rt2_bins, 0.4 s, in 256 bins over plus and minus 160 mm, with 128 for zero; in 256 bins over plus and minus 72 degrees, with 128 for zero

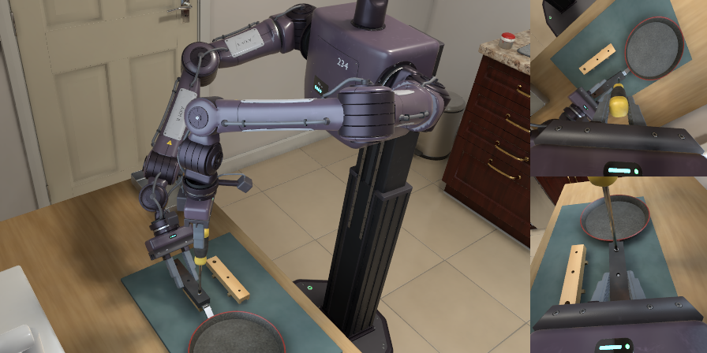R 563 94 56, -7 73 -68, 100 9 -1, 30. L 556 153 241, 0 0 -100, 56 83 0, 29. Base. Camera 925 927 1042, -45 -67 -60, -86 51 7

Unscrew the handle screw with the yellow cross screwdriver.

0 128 128 128 128 128 128 255 128 127 131 128 128 195 254 128 128 128
